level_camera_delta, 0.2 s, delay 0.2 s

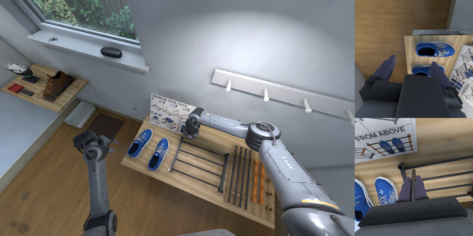R 89 830 264, 0 100 -1, 94 0 -35, 13. L -407 721 151, 0 100 0, 52 0 85, 94. Base. Camera 1790, 0 89 45, 100 0 0

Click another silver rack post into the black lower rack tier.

R453500532501500500487 L500500500500500500500 B500500500
